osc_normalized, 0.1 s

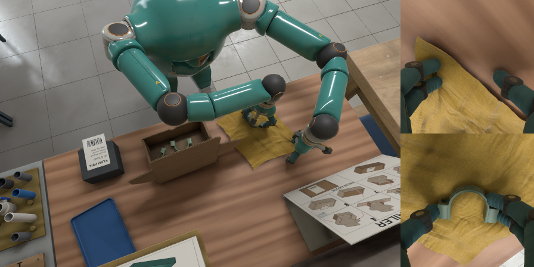R 432 158 803, 2 0 -100, -76 -65 -2, 58, tips 0 -40 145, 12 28 146, -12 41 147. L 588 240 797, -1 1 -100, 64 -77 -1, 60, tips 0 39 146, 12 -39 147, -12 -38 147. Base. Camera 715 -180 1646, -33 13 -93, 33 94 1

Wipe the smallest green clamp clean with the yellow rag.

[-0.073, -0.061, 0.000, 0.000, 0.000, 0.000, 0.31, 0.000, 0.000, 0.000, 0.000, 0.000, 0.000, 0.000, 0.000, 0.000, 0.000, 0.000, 0.000, 0.000, 0.000, 0.000, -0.02, 0.000, 0.000, 0.000, 0.000, 0.000, 0.000, 0.000, 0.000, 0.000, 0.000, 0.000, 0.000]
